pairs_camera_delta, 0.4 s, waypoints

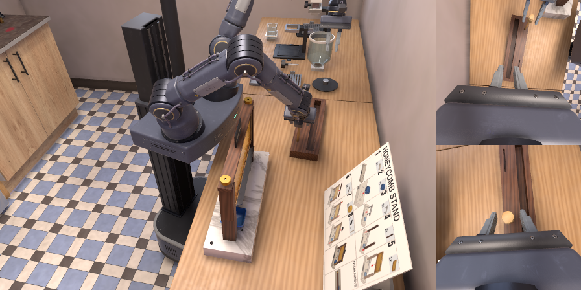R 321 -91 1349, 23 22 95, 95 15 -26, 50. L 448 -380 1355, -4 94 33, -97 -11 21, 22. Base. Camera 981, -6 -75 -66

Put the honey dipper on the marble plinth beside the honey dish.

R: position x=+0 y=+0 z=-1 grip=-32 | L: position x=+0 y=+0 z=+0 rotation rx=+0.1 ry=+0.0 rz=+0.0 | base forward=+0 left=+0 turn_left=+0.0
